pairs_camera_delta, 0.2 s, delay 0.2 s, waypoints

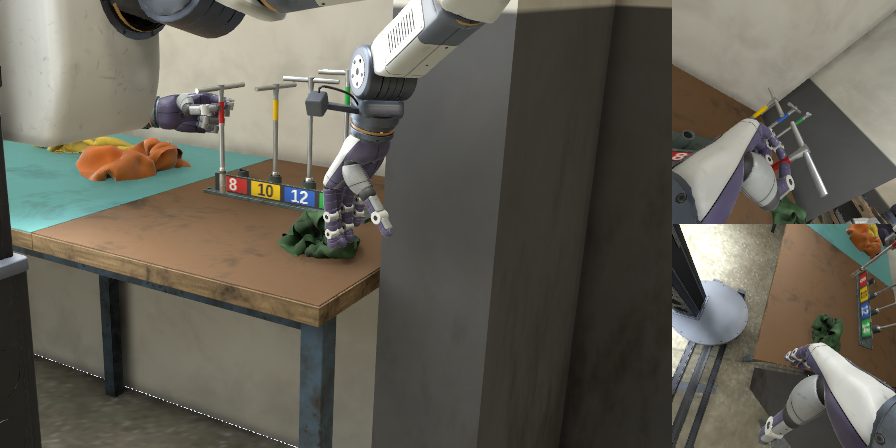R 32 14 1108, 23 97 -1, -57 14 81, 96, tips 15 -12 123, 21 106 124, 4 106 125, -13 107 122, -28 104 102. L -203 -211 1485, 74 20 -64, -67 20 -72, 0, tips 17 -36 105, 19 -54 108, 6 -45 63, -10 -43 56, -22 -42 51. Camera 439, 3 -96 -29

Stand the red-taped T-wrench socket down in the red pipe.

R: position x=+0 y=+0 z=+0 rotation rx=+0.1 ry=+0.4 rz=+0.2 thumb thumb_x=+0 thumb_y=+0 thumb_z=+0 index index_x=+0 index_y=+0 index_z=+0 ring ring_x=+0 ring_y=+0 ring_z=+0 | L: position x=+21 y=-54 z=+77 rotation rx=+1.1 ry=+0.9 rz=+0.2 grip=+1 thumb thumb_x=+2 thumb_y=-16 thumb_z=-9 index index_x=+4 index_y=+17 index_z=-14 middle middle_x=+0 middle_y=+0 middle_z=+0 ring ring_x=+0 ring_y=+0 ring_z=+0 little little_x=+0 little_y=+0 little_z=+0
